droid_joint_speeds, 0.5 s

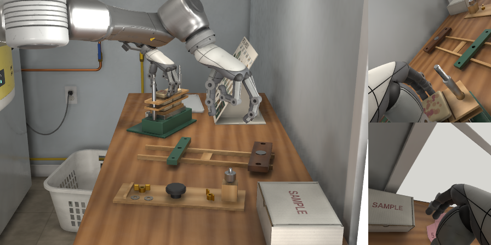R joints 91 69 -86 111 63 -81 97, 703 -296 302, 0 0 -100, 86 -51 0, 66, tips 12 10 134, 26 92 136, 7 92 135, -11 44 71. L joints 4 91 -16 118 84 -42 1, 529 478 146, 0 0 -100, -87 49 0, 46, tips 13 -20 134, 26 -81 136, 7 -82 135, -11 -46 60. Torso joints 730. Base. Camera 602 -1417 639, 0 95 -31, 100 0 0

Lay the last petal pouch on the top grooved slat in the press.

[0.00, 0.00, 0.00, 0.00, 0.00, 0.00, 0.00, 0.36, 0.000, 0.000, 0.000, 0.000, 0.000, 0.000, 0.000, 0.000, 0.000, 0.000, 0.000, 0.000, 0.00, -0.02, -0.01, 0.00, -0.02, 0.00, 0.00, 0.70, 0.000, 0.000, 0.000, 0.000, 0.000, 0.000, -0.001, 0.002, 0.000, 0.000, 0.000, 0.000, 0.000, 0.000, 0.000, 0.000]
